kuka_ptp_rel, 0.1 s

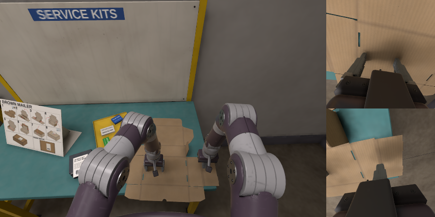R joints 4 48 29 90 2 13 -5, 432 -215 62, 0 1 -100, -2 -100 -1, 0. L joints -20 60 26 82 1 14 18, 429 57 15, -1 0 -100, -2 -100 0, 80. Torso joints 791. Base. Camera 21 1 891, 72 1 -70, 2 -100 0

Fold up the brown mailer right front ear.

R: PTP_REL {A1 1.11, A2 -1.74, A3 2.33, A4 3.22, A5 0.93, A6 -3.81, A7 -2.05}
L: GRIP(80.0)
